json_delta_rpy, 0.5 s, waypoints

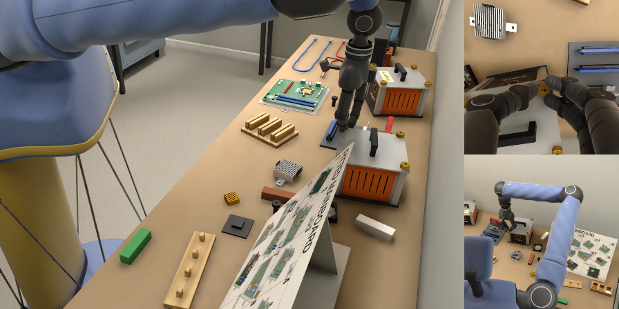R 796 -89 139, 0 0 -100, 53 85 0, 7, tips 0 -16 176, 15 13 177, -15 14 177. Base. Camera 463 -979 662, 4 82 -57, 100 -4 1

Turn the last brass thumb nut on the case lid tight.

{"arm": {"position": {"x": -1.8, "y": 2.5, "z": -2.3}, "rotation": {"roll": 0.0, "pitch": 0.1, "yaw": -51.8}, "grip": 0.00, "thumb": {"thumb_x": 0.0, "thumb_y": 3.9, "thumb_z": -2.0}, "index": {"index_x": 0.0, "index_y": -1.7, "index_z": -0.8}, "middle": {"middle_x": 0.0, "middle_y": -2.1, "middle_z": -1.0}}}
